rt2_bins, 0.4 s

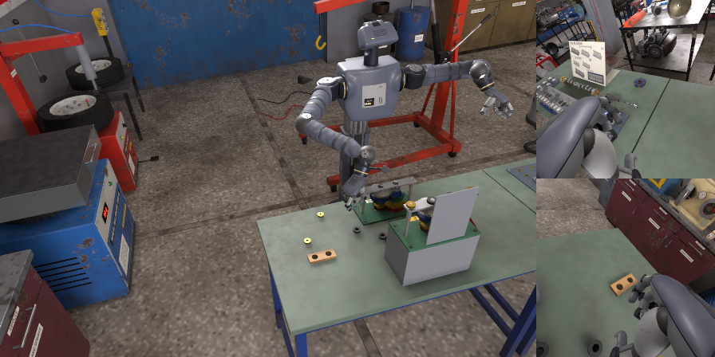R 671 -275 172, 11 8 -99, 51 -86 -2, 28, tips 16 17 107, 16 77 108, 6 44 74, -10 41 66, -21 39 60. L 463 420 357, 28 -20 -94, -57 -82 1, 30, tips 16 -16 107, 16 -78 108, 6 -43 74, -10 -40 66, -22 -39 59. Base. Camera 1788 -723 1230, -80 7 -60, 15 98 -9

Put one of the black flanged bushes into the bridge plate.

0 117 135 75 137 112 183 180 128 128 128 128 128 128 128 128 128 128 128 128 128 128 128 128 128 128 128 128 128 175 128 128 128 128 128 128 128 128 128 128 128 128 128 128 128 128 128 128
